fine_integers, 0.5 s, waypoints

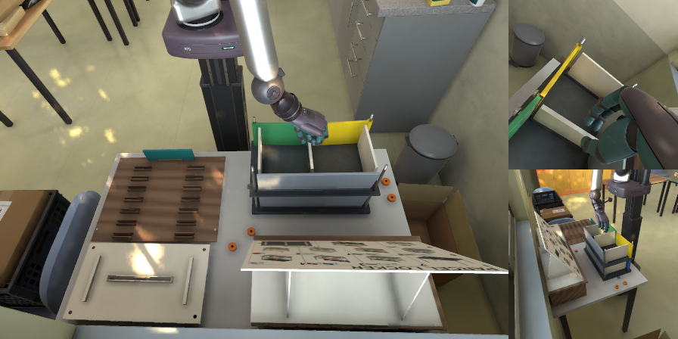R 357 317 259, 0 0 -100, -1 100 0, 14, tips 15 32 125, 23 61 125, 7 62 126, -10 40 66, -22 40 59. Base. Camera 921 216 917, -57 -7 -82, -3 100 -6
35743,31691,25893,208,-31409,-59,1438,1521,3216,12455,2344,6138,12513,668,6170,12557,-1021,3990,6590,-2172,3950,5919,0,0,0

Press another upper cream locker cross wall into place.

35723,33967,24933,134,-31408,-51,1455,1539,3242,12464,2338,6148,12509,671,6174,12559,-1026,3980,6587,-2113,3988,5898,-1,10,0
